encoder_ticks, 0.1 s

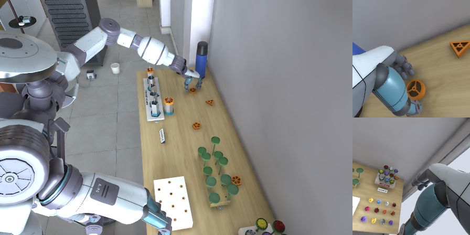R joints 120 90 -43 121 -87 113 -137, 406 -500 1447, 0 0 -100, 96 -27 0, 119, tips 21 -14 152, 30 130 154, 6 130 155. L joints 114 66 -121 83 59 -36 60, 782 580 879, 0 0 -100, -94 -34 0, 68, tips 22 -14 153, 34 -102 155, 9 -102 155. Torso joints 499. Base. Camera 473 -688 1931, 10 68 -72, 99 -15 0
3415,3067,1562,3428,1055,3334,489,119,21,-14,152,30,130,154,6,130,155,3346,2795,667,2996,2720,1634,2735,68,22,-14,153,34,-102,155,9,-102,155,499,0,0,2048

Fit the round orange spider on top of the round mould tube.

3416,3067,1562,3428,1055,3334,489,119,21,-14,152,30,130,154,6,130,155,3331,2789,670,2987,2710,1644,2745,68,22,-14,153,34,-102,155,9,-102,155,499,0,0,2048
